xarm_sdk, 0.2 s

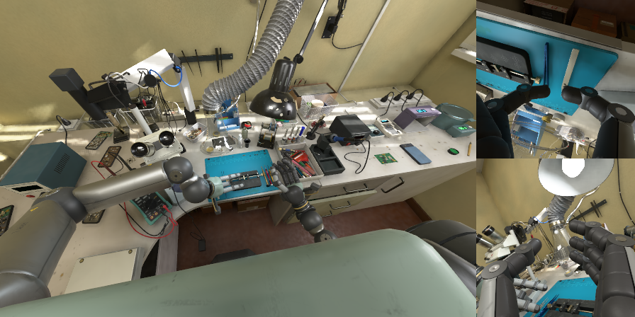R 425 -214 920, 78 40 48, 60 -71 -38, 36, tips 0 -28 145, 23 26 146, 0 26 146, -23 26 146. L 448 15 789, 43 -24 -87, -2 96 -28, 13, tips 0 16 129, 23 -103 129, 0 -14 131, -23 -103 129. Camera 125 -13 1417, 59 -10 -80, -17 -99 0
right.set_servo_cartesian([424.9, -213.6, 920.0, -38.0, -52.4, -108.3])
right.set_gripper_position(241)
right.move_thumb(0.0, -27.8, 145.1)
right.move_index(23.0, 25.7, 146.2)
right.move_middle(0.0, 25.7, 146.2)
right.move_ring(-23.0, 25.7, 146.2)
left.set_servo_cartesian([448.4, 15.3, 789.1, -162.0, 24.2, -170.9])
left.set_gripper_position(86)
left.move_thumb(0.0, 16.5, 128.8)
left.move_index(23.0, -102.8, 128.9)
left.move_middle(0.0, -14.1, 130.7)
left.move_ring(-23.0, -102.8, 128.8)

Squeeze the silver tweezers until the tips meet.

right.set_servo_cartesian([418.5, -205.0, 914.3, -38.7, -49.9, -109.2])
right.set_gripper_position(244)
right.move_thumb(0.0, -28.2, 144.8)
right.move_index(23.0, 26.0, 146.3)
right.move_middle(0.0, 26.0, 146.3)
right.move_ring(-23.0, 26.0, 146.3)
left.set_servo_cartesian([464.9, 19.7, 777.0, -166.6, 22.3, -174.3])
left.set_gripper_position(85)
left.move_thumb(0.0, 16.6, 128.2)
left.move_index(23.0, -103.9, 128.7)
left.move_middle(0.0, -14.9, 130.5)
left.move_ring(-23.0, -103.9, 128.7)
